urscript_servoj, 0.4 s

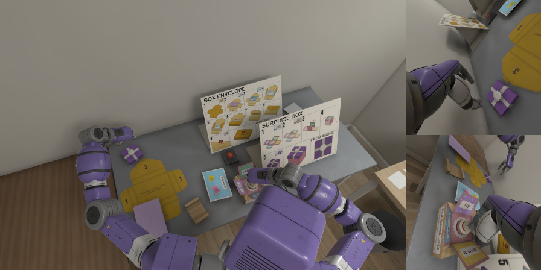R joints 99 47 -68 118 80 -63 -27, 478 -53 90, 30 -2 -95, 3 100 -1, 0, tips 21 44 80, 18 46 124, 6 43 75, -10 40 66. L joints 86 66 -26 58 91 -80 -79, 564 542 132, 29 21 -93, -59 80 0, 31, tips 15 -15 124, 15 -79 125, 6 -44 74, -10 -40 66. Torso joints 386. Base. Camera 15 102 1080, 56 9 -83, 16 -99 0
servoj([1.7231, 0.8210, -1.1814, 2.0606, 1.3898, -1.0921, -0.4676]) # right
rq_move(255) # right
set_thumb([0.021, 0.044, 0.080]) # right
set_index([0.018, 0.046, 0.124]) # right
set_middle([0.006, 0.043, 0.075]) # right
set_ring([-0.010, 0.040, 0.066]) # right
servoj([1.5005, 1.1435, -0.4548, 1.0056, 1.5800, -1.3909, -1.3767]) # left
rq_move(172) # left
set_thumb([0.015, -0.015, 0.124]) # left
set_index([0.015, -0.079, 0.125]) # left
set_middle([0.006, -0.044, 0.074]) # left
set_ring([-0.010, -0.040, 0.066]) # left
set_torso([0.386])
set_base([0.000, 0.000, 0.0000])

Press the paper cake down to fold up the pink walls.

servoj([1.7006, 0.8200, -1.1932, 2.0559, 1.3684, -1.0793, -0.4730]) # right
set_thumb([0.022, 0.044, 0.081]) # right
set_index([0.017, 0.049, 0.125]) # right
set_thumb([0.015, -0.015, 0.125]) # left
set_base([0.000, 0.000, -0.0001])
